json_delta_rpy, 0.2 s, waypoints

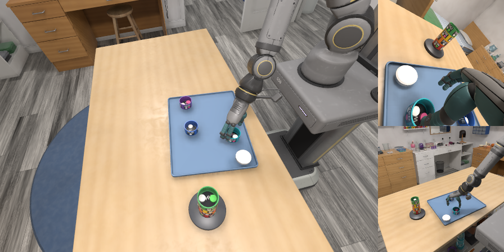R 403 112 75, 0 0 -100, 84 54 -1, 64, tips 13 1 104, 20 78 106, 5 77 105. Base. Camera 597 437 606, -8 -58 -81, -97 23 -6

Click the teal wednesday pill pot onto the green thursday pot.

{"arm": {"position": {"x": -11.3, "y": -14.0, "z": -17.4}, "rotation": {"roll": 0.2, "pitch": 0.0, "yaw": 0.7}, "grip": 0.79, "thumb": {"thumb_x": -0.1, "thumb_y": 0.3, "thumb_z": 0.0}, "index": {"index_x": -0.1, "index_y": -0.1, "index_z": 0.0}, "middle": {"middle_x": -0.1, "middle_y": 0.6, "middle_z": 0.0}}, "base": {"forward": -0.2, "left": 0.1, "turn_left": 0.0}}
